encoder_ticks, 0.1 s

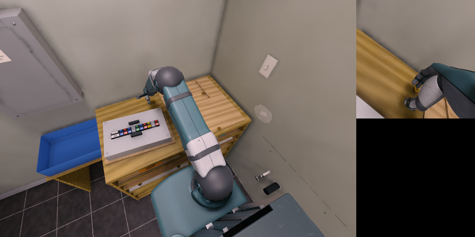R joints -2 58 80 5 8, 748 46 113, 0 8 -100, 100 -7 0, 39, tips 15 20 124, 21 74 125, 4 74 125. Torso joints 748. Base. Head -24 54. Camera 7 143 870, 54 -24 -81, -41 -91 0
2023,2711,2954,2104,2138,39,15,20,124,21,74,125,4,74,125,748,0,0,2048,1770,2661

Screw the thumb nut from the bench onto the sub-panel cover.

2059,2829,2747,2193,2073,33,15,26,123,21,69,124,4,71,124,748,0,0,2048,1771,2661
